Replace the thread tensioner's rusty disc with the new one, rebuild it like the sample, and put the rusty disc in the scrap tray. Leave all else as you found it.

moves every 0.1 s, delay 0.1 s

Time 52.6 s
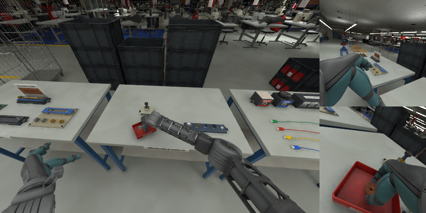C545 R469666363487599494459500591020t515522624i515571625m506543571r490541563e561611292 L408598292496567574592531477096t515512623i521394624m504394625r487393622e412645196 E481545

R500499500t500502500i500498500
Rt501500500i500499500
R500498500t500498500i500502500
R501496500t500496500i500504500
R501487501t500493500i500508500m500500501r500500501e504492504
R502476501m500500502r500499502
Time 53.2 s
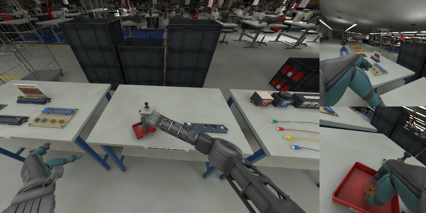C545 R469665363487599494459500591023t515520624i515573625m506543571r490541563e562611292 L408598292496567574592531477096t515512623i521394624m504394625r487393622e412645196 E481545

R506465502m500500503r500499502
R512460501t500499500r500499502
R528468502500501499500
R544480503500502499500r500500501
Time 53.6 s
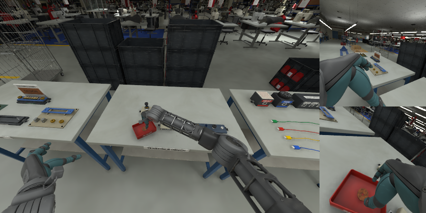C545 R472652363487599494459500591032t515514624i515579625m506543574r490540565e566606295 L408598292496567574592531477096t515512623i521394624m504394625r487393622e412645196 E481545

R552488503500503500500
R553490503499503500500e545494494
R552492503499503500500e543492492
R552491503500503500500e541492490
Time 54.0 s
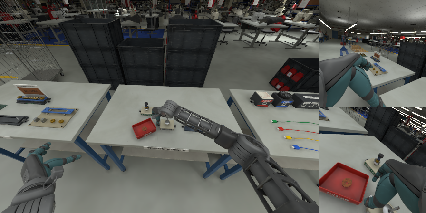C545 R492645364487599495463500593032t515514624i515579625m506543574r490540566e584604293 L408598292496567574592530477096t515512623i521394624m504394625r487393622e412645196 E481545

R552491503500503500500e540492487
R553492503500503500500e538490486
R553491503499503500500
R552491503499503500500
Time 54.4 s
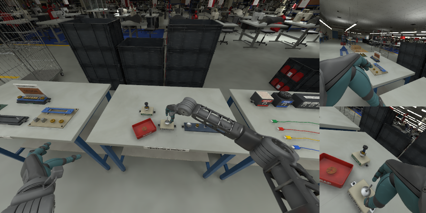C545 R515641365487599496467500594032t515514624i515579625m506543574r490540566e602600288 L408598292496567574592531477096t515512623i521394624m504394625r487393622e412645196 E481545

R552491503500503500500
R552492503500502500500
R551495503500503500500
R547503503500503500500
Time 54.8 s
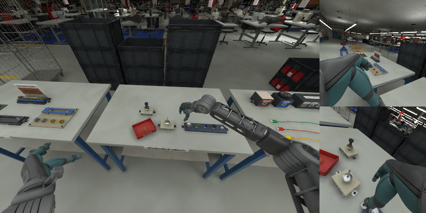C545 R538638367486599496471500596032t515514624i515579625m506543574r490540566e616595280 L408598292496567574592531477096t515512623i521394624m504394625r487393622e412645196 E481545

R530523501
R512542500
R500548499
R498543499e495510501
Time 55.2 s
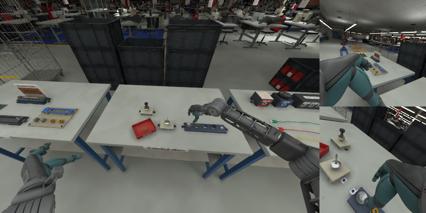C545 R552646367486599496474500596032t515514624i515579625m506543574r490540566e622595274 L408598292496567574592530477096t515512623i521394624m504394625r487393622e412645196 E481545

R498533500
R499523500
R499513500
hold
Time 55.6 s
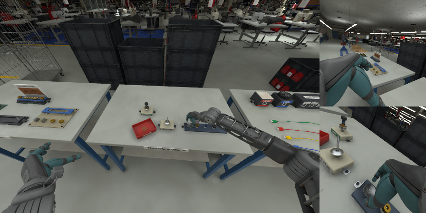C545 R551661367486599496474500596032t515514624i515579625m506543574r490540566e620599274 L408598292496567574592531477096t515512623i521394624m504394625r487393622e412645196 E481545

R500500500
hold
R500500500t500506500i500494500
R500500501t500502500i500498500
R501500501t500503500i501497500m500500499r500500499
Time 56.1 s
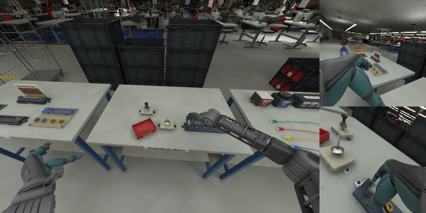C545 R551663367486599496474500596030t515516624i515578625m506543574r490540566e620599274 L408598292496567574592531477096t515512623i521394624m504394625r487393622e412645196 E481545

R501500501500501500500t500504500i500495500m500500501r500500501
Rm500500501
Rt500504500i500495500r500500501
Rt500505500i500496500
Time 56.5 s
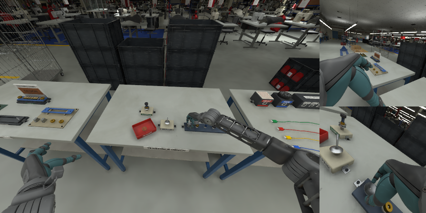C545 R551663367486599497474500597023t515520625i515572625m506543574r490540566e620599274 L408598292496567574592531477096t515512623i521394624m504394625r487393622e412645196 E481545

Rt500501500i500498500r500500499
Rt500502499i500497499m500500498r500500498
Rt500504499i500495499m500500497r500500497
hold
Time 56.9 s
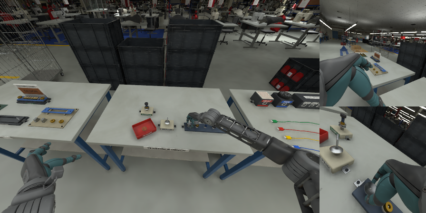C545 R551663367486599497474500597021t515521624i515570625m506543573r490540565e620599274 L408598292496567574592531477096t515512623i521394624m504394625r487393622e412645196 E481545

R500498500m500500498r500501498
R500491500
R499484500i501497500
R496479500
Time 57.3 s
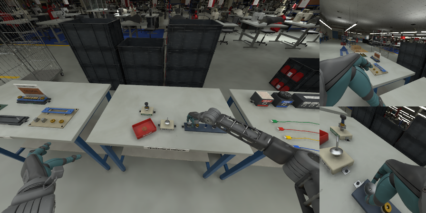C545 R551660367486599497474500597020t515521624i515570625m507543571r490541563e620599274 L408598292496567574592531477096t515512623i521394624m504394625r487393622e412645196 E481545

R490478500
R478479502
R465480503
R456479503
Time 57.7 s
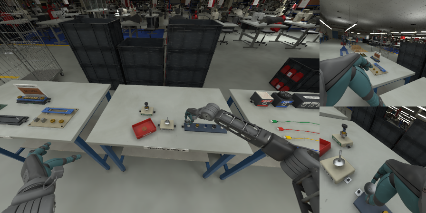C545 R544651368486599497474500597020t515522624i515570626m507543571r490541563e619597276 L408598292496567574592531477096t515512623i521394624m504394625r487393622e412645196 E481545

R453477503
R452477503
R453478503e468499521
R457482503e469497519
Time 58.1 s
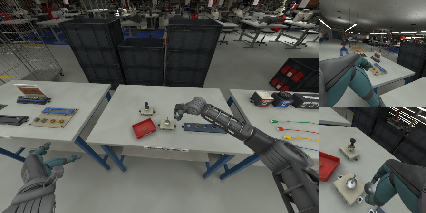C545 R524641369486599496474500597020t515522624i515570626m507543571r490541563e607600285 L408598292496567574592531477096t515512623i521394624m504394625r487393622e412645196 E481545

R463488503
R477503502
R490514500
R499513499
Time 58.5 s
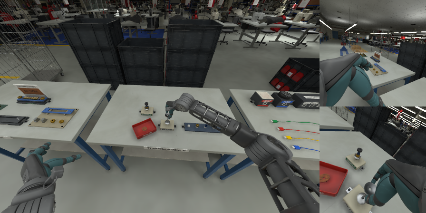C545 R511639370487599496474500597020t515522624i515570626m507543571r490541563e596600291 L408597292496567574592531477096t515512623i521394624m504394625r487393622e412645196 E481545

hold
hold
R501502501
R502504500
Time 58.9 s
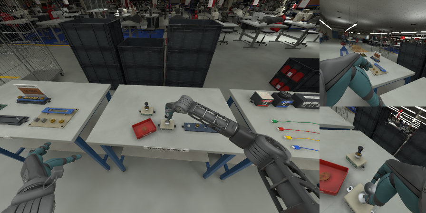C545 R511641370486599497474500597020t515522624i515570626m507543571r490541563e595601290 L408597292496567574592531477096t515512623i521394624m504394625r487393622e412645196 E481545

R501505500
R500505500
R500505500
R500504500
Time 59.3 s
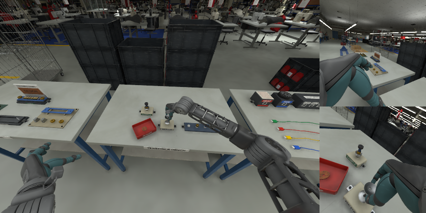C545 R511643370487599497474500597020t515522624i515570626m507543571r490541563e595602290 L408598292496567574592531477096t515512623i521394624m504394625r487393622e412645196 E481545

R500503500
R500501500
hold
hold
R500502500
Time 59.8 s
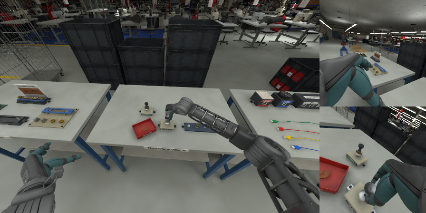C545 R511644370486599497474500597020t515522624i515570626m507543571r490541563e595602290 L408598292496567574592531477096t515512623i521394624m504394625r487393622e412645196 E481545

R500505500
R500510500
R500514500
R500517500
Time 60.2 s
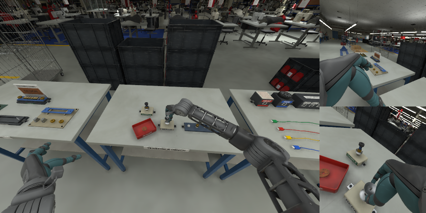C545 R511647370487599497474500597020t515522624i515570626m507543571r490541563e595603290 L408598292496567574592531477096t515512623i521394624m504394625r487393622e412645196 E481545

R500517500
R500514500
R500511500
hold
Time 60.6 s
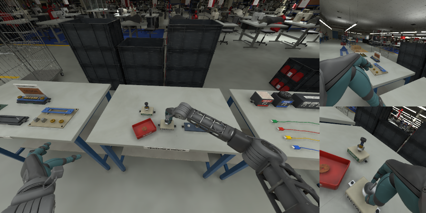C545 R511654370486599497474500597020t515522624i515570626m507543571r490541563e594605289 L408598292496567574592531477096t515512623i521394624m504394625r487393622e412645197 E481545

R500502500
hold
hold
Rt501503500i500497499
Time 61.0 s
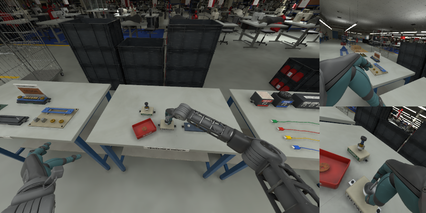C545 R511655370486599497474500597020t515522624i515570626m507543571r490541563e594606289 L408598292496567574592531477096t515512623i521394624m504394625r487393622e412645196 E481545

R501499500t500501500i500499500
R501498500t500499500i500501500
R501496501t500497500i500503500
R503486501t500495500i500505500
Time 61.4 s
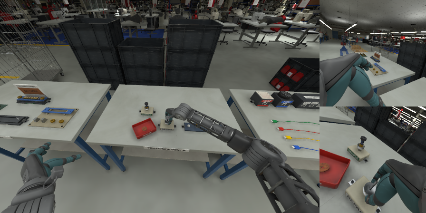C545 R511655370486599497474500597022t515520625i515571626m507543571r490541563e594606289 L408598292496567574592531477096t515512623i521394624m504394625r487393622e412645196 E481545

R507478500500501500500i500506500m500500502r500500502
R515482498501506503500t500498500r500499502
R521492496502511507500i500501500m500500503r500499502e524496490
R526500494503514509500r500500502
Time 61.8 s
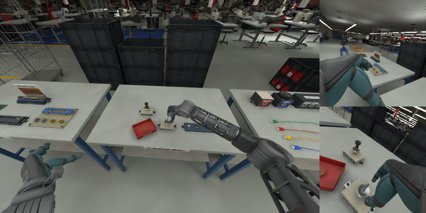C545 R516648370483599499480498598029t515516625i515577626m506543573r490540564e598604288 L408597292496567574592531477096t515512623i521394624m504394625r487393622e412645196 E481545

R529503493503516509500r500500501
R530505493503517510500
R529505493504517510500
R529505493504516510500
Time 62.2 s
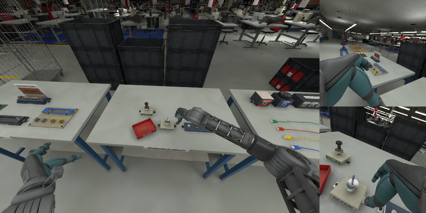C545 R528649367470595509505492600029t515516624i515577626m506543574r490540566e610604280 L408598292496567574592531477096t515512623i521394624m504394625r487393622e412645196 E481545

R529505494503516510500
R530505494503516509500
R529505493504517509500
R529505493504517510500
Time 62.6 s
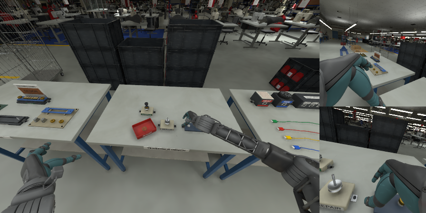C545 R540651365461589523530489595029t515516624i515577626m506543574r490540566e620604271 L408598292496567574592531477096t515512623i521394624m504394625r487393622e412645196 E481545

R529505493504516510500
R529505493503516510500
R528505493503517510500
R528505493504517510500e512491488
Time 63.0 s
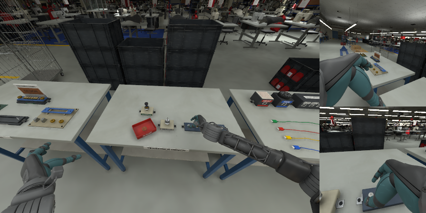C545 R552653362455581538554491584029t515516624i515577626m506543574r490540566e627602264 L408598292496567574592531477096t515512623i521394624m504394625r487393622e412645196 E481545

R528505493504516510500
R528505494504517510500
R525507495503516509500
R518511500502513508500
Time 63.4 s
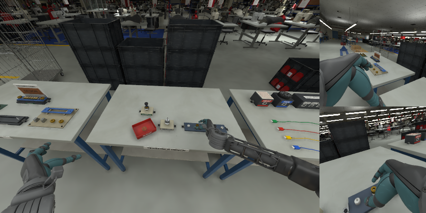C545 R564654360455572553574496568029t515516624i515577626m506543574r490540566e632598258 L408598292496567574592530477096t515512623i521394624m504394625r487393622e412645196 E481545

R510515506502510506500
R500517511501506503500
R493516512
R493509508
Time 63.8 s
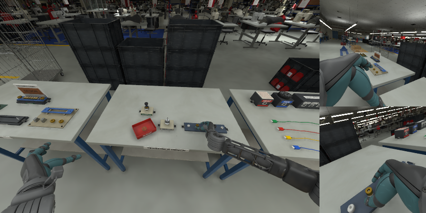C545 R567661363457568560581500558029t515516624i515577626m506543574r490540566e630603258 L408598292496567574592531477096t515512623i521394624m504394625r487393622e412645197 E481545

R497503503
hold
hold
R500500500t500506500i500493500
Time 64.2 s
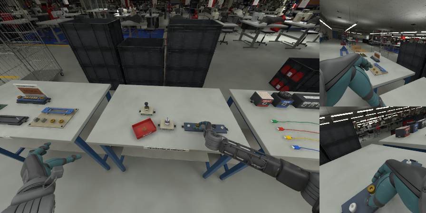C545 R566662364457568560581500558029t515516624i515577626m506543574r490540566e628606259 L408598292496567574592531477096t515512623i521394624m504394625r487393622e412645197 E481545

R501500500501500500500t500512500i500487500
R501500500t500512500i500486500
Rt500511500
Ri500495499
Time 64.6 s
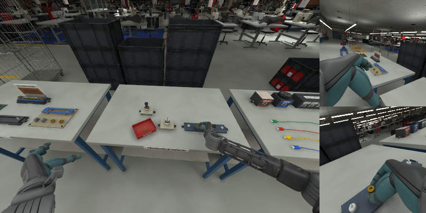C545 R566662364457567561581499558011t515528625i515563626m507543574r490540566e628606259 L408598292496567574592531477096t515512623i521394624m504394625r487393622e412645197 E481545

Rt500503499i501494498m500500499r500500499
Ri501493498m500500497r500500497
Rt500504498i501492498
Rt501506498i501494499m500500497r500500497
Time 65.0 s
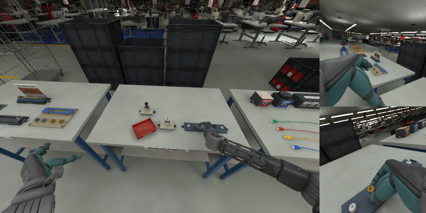C545 R566662364457567561581499558008t515529625i516561625m507543572r490540564e628606259 L408598292496567574592531477096t515512623i521394624m504394625r487393622e412645197 E481545

Rt501506499m500500497r500501498
hold
hold
R500492500
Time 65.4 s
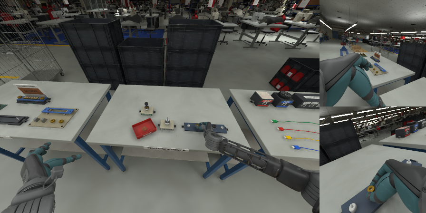C545 R566662364457567561581500558008t515529624i516561626m507543569r490541561e628606259 L408598292496567574592531477096t515512623i521394624m504394625r487393622e412645197 E481545

R499483500
R495478501500499500500
R489479501500498500500
R475481502500497500500e494502509
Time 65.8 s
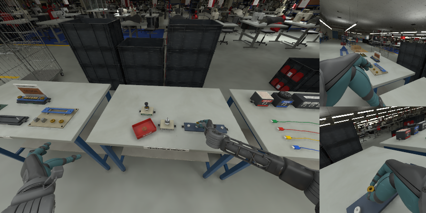C545 R565655364457567560581500559008t515529625i516561626m507543569r490541561e629604259 L408598292496567574592531477096t515512623i521394624m504394625r487393622e412645197 E481545

R462483503500495500500
R454483504500494500500
R451483504499494500500
R449483504500493500500
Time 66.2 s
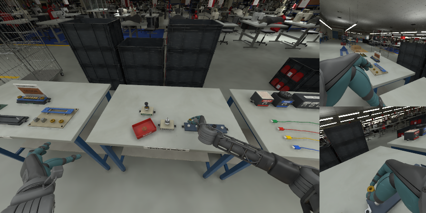C545 R548647366452567557576500564008t515529625i516561626m507543569r490541561e624608264 L408597292496567574592531477096t515512623i521394624m504394625r487393622e412645197 E481545

R449482504500493501500e472513519
R450482504500493501500e470509520
R451482504500493500500e468509520
R454487504500494500500e469508518
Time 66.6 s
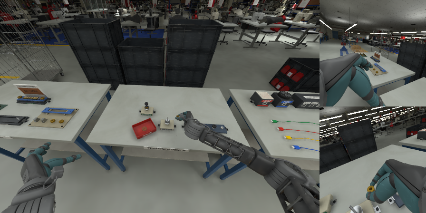C545 R526640368446567551569500572008t515529625i516561626m507543569r490541561e611614272 L408598292496567574592531477096t515512623i521394624m504394625r487393622e412645196 E481545

R460492503500495500500
R475504502
R490514501
R498513499500499501500
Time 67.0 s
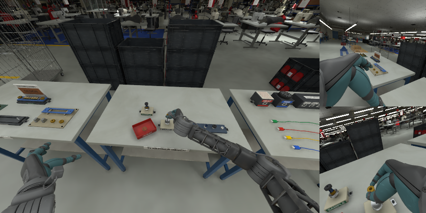C545 R511639369444567548565500576008t515529625i516561626m507543569r490541561e600617279 L408597292496567574592531477096t515512623i521394624m504394625r487393622e412645196 E481545

R500505499
hold
hold
R501502501
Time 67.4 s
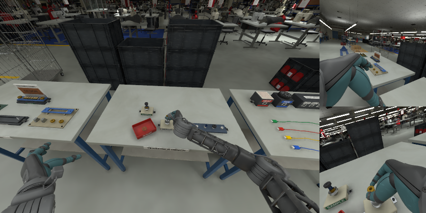C545 R511641369443567548564500577008t515529625i516561626m507543569r490541561e600619278 L408598292496567574592531477096t515512623i521394624m504394625r487393622e412645196 E481545

R502504502
R502504502
R501504501
R500505500
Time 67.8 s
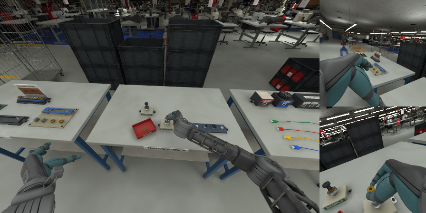C545 R512642369443567548564500577008t515529625i516561626m507543569r490541561e600619278 L408598292496567574592531477096t515512623i521394624m504394625r487393622e412645196 E481545

R500505499
hold
hold
hold
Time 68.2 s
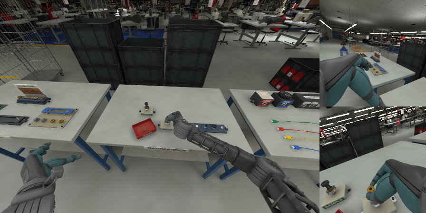C545 R512644369443567548564500577008t515529625i516561626m507543569r490541561e600619277 L408598292496567574592531477096t515512623i521394624m504394625r487393622e412645197 E481545

R500503501
R500506500
R500509500
R500511500
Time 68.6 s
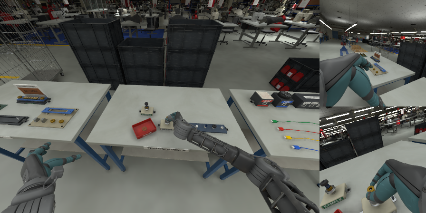C545 R512645369443567548564500577008t515529625i516561626m507543569r490541561e600620277 L408598292496567574592531477096t515512623i521394624m504394625r487393622e412645196 E481545

R500513500e499502499
R500514500e499502499
R500512500e499502499
R500509500
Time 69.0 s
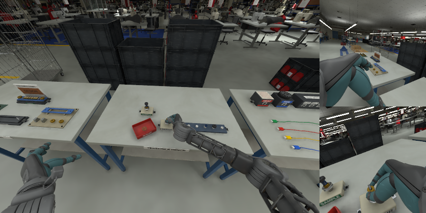C545 R512651369443567548564500577008t515529625i516561626m507543569r490541561e599621276 L408598292496567574592531477096t515512623i521394624m504394625r487393622e412645196 E481545

R500505500
R500502500500500499500
hold
hold
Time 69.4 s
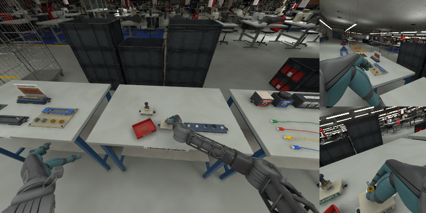C545 R512653369443567548564500577008t515529625i516561626m507543569r490541561e599622276 L408597292496567574592531477096t515512623i521394624m504394625r487393622e412645197 E481545

R501499500t500504499i500496499
Rt500501500i500499500
R501499499t500499500i500501500
R502498498t500497500i500503500
R508492494t500495500i500505500
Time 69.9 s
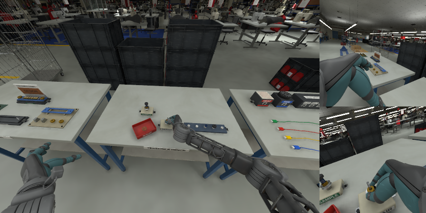C545 R512653369443567548564500577009t515528625i515562626m507543569r490541561e599621276 L408597292496567574592531477096t515512623i521394624m504394625r487393622e412645197 E481545

R515487490500501500500t500494500i500508500m500500502r500499502
R527489489500503500500t500498500r500499503
R538494490500504500500m500499503r500499504
R545500491500506500500i499500500m500500502e533484485
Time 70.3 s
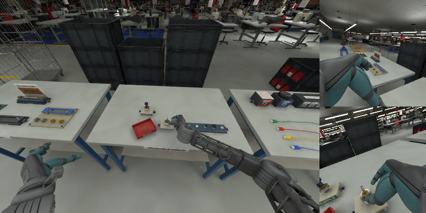C545 R519649365444567549566500575018t515523625i516569626m507543570r490540563e606619273 L408597292496567574592531477096t515512623i521394624m504394625r487393622e412645196 E481545

R548503493500507500500m500500502
R549505494500507500500t500501500m500501502
R549506493500507500500
R549506493500508500500
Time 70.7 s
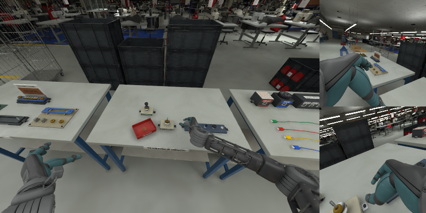C545 R539650362449567554573500569018t515524625i515569626m507543573r490540566e619612266 L408598292496567574592531477096t515512623i521394624m504394625r487393622e412645196 E481545

R549505494500508500500e525474486
R549505494500508500500
R549505494500507500500
R549506494500507500500
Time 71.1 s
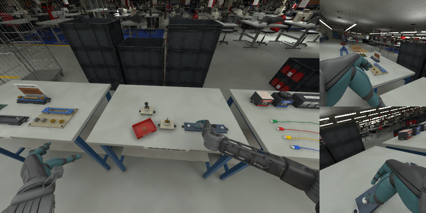C545 R561652359456567560580500559017t515524625i515569626m507544574r490540566e630601259 L408597292496567574592531477096t515512623i521394624m504394625r487393622e412645197 E481545

R546507496500507499500
R535511503500506499500
R521516509500505500500
R506517512
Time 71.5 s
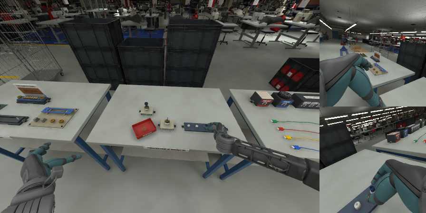C545 R580655358462567564586499551017t515524625i515569626m507544574r490540566e636592255 L408597292496567574592530477096t515512623i521394624m504394625r487393622e412645197 E481545

R497515512
R495508508
R498503503
hold
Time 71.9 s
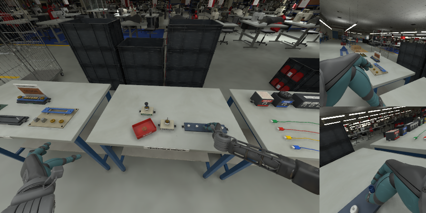C545 R581661363463567565587500550017t515524625i515569626m507544574r490540566e633599256 L408597292496567574592531477096t515512623i521394624m504394625r487393622e412645197 E481545

hold
Rt500507500i501492500
R501501500t500512500
Rt500506499i501492499
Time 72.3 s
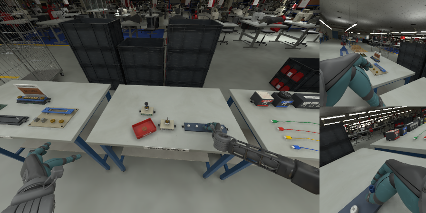C545 R581662363463567565587500549015t515526625i515567626m507544574r490540566e633599256 L408597292496567574592531477096t515512623i521394624m504394625r487393622e412645197 E481545

Rt499506499i500494499
Rt500503499i500495499
Rt500505499i500495499m500500498r500501498
Rm500500497r500500497
